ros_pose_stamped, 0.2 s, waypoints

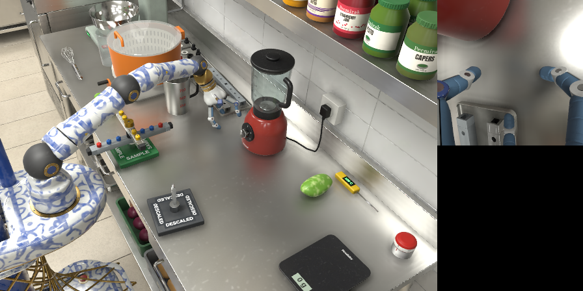R 765 99 33, 35 -30 -89, -69 56 -46, 95, tips 0 -54 147, 47 27 146, -51 27 146. Base. Camera 26 -1113 1107, 38 65 -65, 87 -49 2
pose: {position: {x: 0.7655, y: 0.0995, z: 0.0327}, orientation: {x: -0.415, y: 0.878, z: -0.216, w: 0.099}}
gripper: {position: 0.0950}
thumb: {thumb_x: 0.0000, thumb_y: -0.0543, thumb_z: 0.1467}
index: {index_x: 0.0472, index_y: 0.0269, index_z: 0.1461}
middle: {middle_x: -0.0510, middle_y: 0.0274, middle_z: 0.1463}
base: {forward: 0.0000, left: 0.0000, turn_left: 0.000}

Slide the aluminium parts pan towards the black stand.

pose: {position: {x: 0.7478, y: 0.0871, z: 0.0308}, orientation: {x: -0.383, y: 0.899, z: -0.195, w: 0.077}}
gripper: {position: 0.0912}
thumb: {thumb_x: 0.0000, thumb_y: -0.0544, thumb_z: 0.1466}
index: {index_x: 0.0474, index_y: 0.0270, index_z: 0.1459}
middle: {middle_x: -0.0435, middle_y: 0.0277, middle_z: 0.1473}
